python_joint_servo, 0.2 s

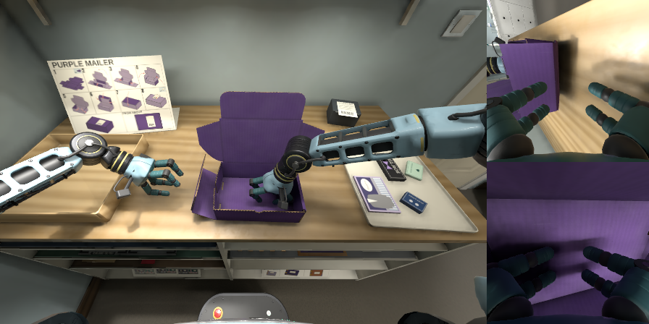R joints 111 33 -130 112 -77 44 159, 417 -73 2, 1 26 -97, 3 97 26, 34, tips 19 -24 109, 19 26 111, -19 26 111, -19 -24 109. L joints 55 75 -66 107 -53 64 104, 424 203 71, -2 -75 -66, 2 66 -75, 53, tips 19 34 117, 19 -35 117, -19 -34 117, -19 34 117. Torso joints 653. Base. Head 0 49. Camera 128 1 511, 66 0 -75, 0 -100 0
right.servo_j([1.937, 0.577, -2.262, 1.957, -1.335, 0.768, 2.770])
right.gripper.move(0.034)
right.move_thumb(0.019, -0.024, 0.109)
right.move_index(0.019, 0.026, 0.111)
right.move_middle(-0.019, 0.026, 0.111)
right.move_ring(-0.019, -0.024, 0.109)
left.servo_j([0.963, 1.317, -1.150, 1.860, -0.931, 1.120, 1.815])
left.gripper.move(0.053)
left.move_thumb(0.019, 0.034, 0.117)
left.move_index(0.019, -0.035, 0.117)
left.move_middle(-0.019, -0.034, 0.117)
left.move_ring(-0.019, 0.034, 0.117)
torso.move(0.653)
base.move(0.000, 0.000, 0.000)
head.move(0.000, 0.849)

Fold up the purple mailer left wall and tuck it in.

right.servo_j([1.913, 0.575, -2.270, 1.948, -1.349, 0.739, 2.766])
right.gripper.move(0.041)
right.move_thumb(0.019, -0.032, 0.115)
right.move_index(0.019, 0.027, 0.111)
right.move_middle(-0.019, 0.027, 0.111)
right.move_ring(-0.019, -0.032, 0.115)
left.servo_j([0.965, 1.314, -1.149, 1.852, -0.929, 1.126, 1.814])
left.move_index(0.019, -0.036, 0.118)
left.move_middle(-0.019, -0.035, 0.118)
torso.move(0.652)
head.move(-0.002, 0.847)
